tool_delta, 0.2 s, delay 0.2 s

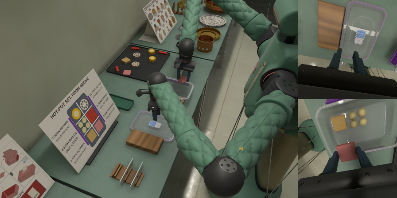R 198 921 1207, 0 100 1, -93 0 38, 47. L 34 901 883, 0 100 1, 39 -1 92, 31. Base. Camera 1863, 0 67 74, 100 0 0

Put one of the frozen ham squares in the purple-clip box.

R508489511500500500496 L501501500 B500500500
